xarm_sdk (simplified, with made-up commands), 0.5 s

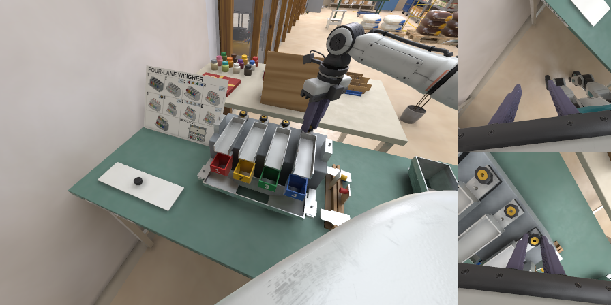R 444 -504 987, 0 -1 -100, -7 -100 1, 28. L 320 335 1091, 0 0 -100, 1 -100 0, 61. Base. Head -27 46. Camera 141 -37 1362, 61 -32 -72, -46 -89 0
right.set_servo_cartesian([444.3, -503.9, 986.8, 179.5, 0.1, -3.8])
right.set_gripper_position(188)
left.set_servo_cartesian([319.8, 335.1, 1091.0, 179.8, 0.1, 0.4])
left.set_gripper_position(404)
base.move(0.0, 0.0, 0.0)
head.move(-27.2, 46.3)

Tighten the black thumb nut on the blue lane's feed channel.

right.set_servo_cartesian([444.2, -504.4, 986.7, 179.5, 0.1, -61.6])
right.set_gripper_position(149)
left.set_servo_cartesian([319.9, 335.2, 1091.0, 179.8, 0.1, 0.4])
